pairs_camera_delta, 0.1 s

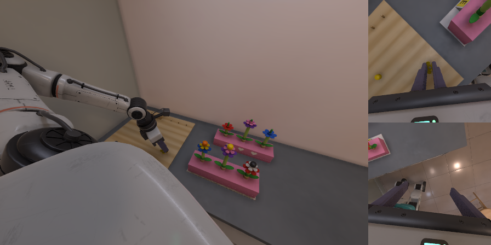R 384 221 65, 0 77 64, 63 50 -60, 128. L -94 122 624, 25 65 72, 47 56 -68, 16. Base. Head 51 40. Camera 551, 0 -77 -64

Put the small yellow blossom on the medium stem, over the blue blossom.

R: position x=+0 y=+0 z=+0 | L: position x=+23 y=-32 z=-27 rotation rx=-0.2 ry=+0.0 rz=+0.2 grip=-6 | base forward=+0 left=+0 turn_left=+0.0
